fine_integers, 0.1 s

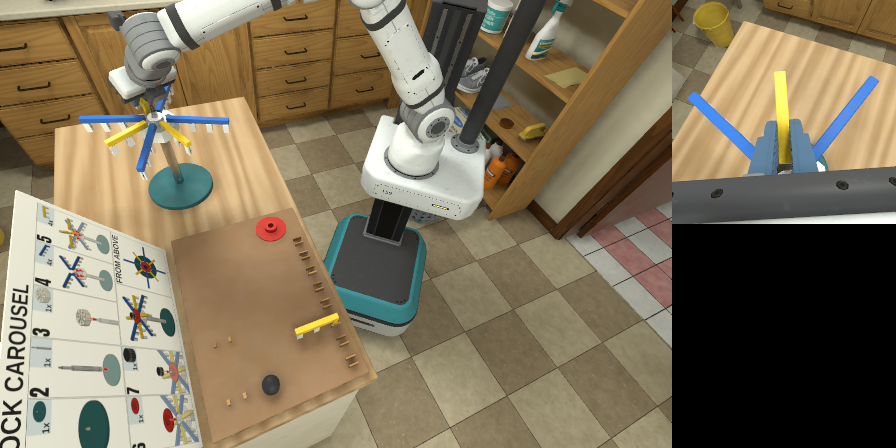R 353 -611 1124, -25 -59 -77, -92 39 0, 11. Base. Camera 892 -51 1605, -60 -10 -80, -28 96 9
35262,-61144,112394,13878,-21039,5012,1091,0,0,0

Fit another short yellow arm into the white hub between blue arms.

35274,-61148,112071,13882,-21027,5016,0,35,0,0
